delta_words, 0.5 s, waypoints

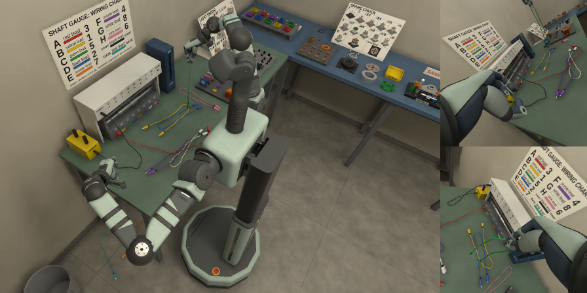R -71 839 1163, -2 99 -17, -99 0 14, 0, tips 13 35 105, 13 47 106, 5 38 54, -9 36 48. L -328 1006 642, 18 91 37, 21 33 -92, 14, tips 14 -21 90, 14 -58 92, 5 -37 62, -8 -34 56. Base. Camera 2106, 7 79 62, 100 -8 0

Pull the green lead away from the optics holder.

R left 51 down 27 near 75 ccw 8 open 1t500509497i502487496m500500500r500500500 L right 0 tipaway 0 close 1t500500500i500500500m500500500r500500500 B500500500
